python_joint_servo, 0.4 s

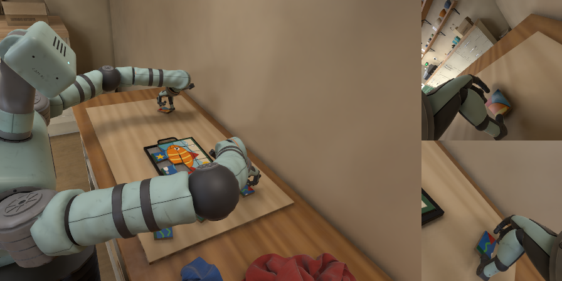R joints 119 55 -108 91 86 -57 87, 669 -141 28, 0 0 -100, 100 4 0, 32, tips 12 8 92, 13 70 93, 5 36 62. L joints 98 59 -82 48 118 -133 171, 642 463 29, 0 0 -100, 41 -91 0, 34, tips 13 -7 92, 13 -71 93, 6 -36 62. Torso joints 124. Base. Camera 190 -632 627, 47 70 -54, 86 -50 10
right.servo_j([2.082, 0.964, -1.879, 1.590, 1.510, -0.988, 1.523])
right.gripper.move(0.032)
right.move_thumb(0.012, 0.008, 0.092)
right.move_index(0.013, 0.070, 0.093)
right.move_middle(0.005, 0.036, 0.062)
left.servo_j([1.709, 1.023, -1.427, 0.845, 2.054, -2.322, 2.985])
left.gripper.move(0.034)
left.move_thumb(0.013, -0.007, 0.092)
left.move_index(0.013, -0.071, 0.093)
left.move_middle(0.006, -0.036, 0.062)
torso.move(0.124)
base.move(0.000, 0.000, 0.000)

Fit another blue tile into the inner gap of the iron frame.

right.servo_j([2.071, 0.963, -1.880, 1.590, 1.494, -0.982, 1.529])
left.move_thumb(0.013, -0.008, 0.093)
left.move_index(0.012, -0.071, 0.094)
